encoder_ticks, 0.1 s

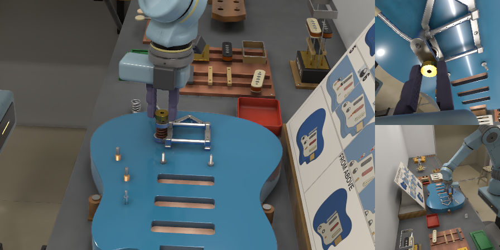R joints -34 34 -44 118 23 49 57, 495 6 99, -1 0 -100, 98 -21 0, 22. Torso joints 525. Base. Camera 525 -871 583, 0 87 -50, 100 2 4
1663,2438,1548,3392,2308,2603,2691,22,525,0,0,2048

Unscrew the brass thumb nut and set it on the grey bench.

1699,2416,1608,3389,2259,2581,2551,13,525,0,0,2048
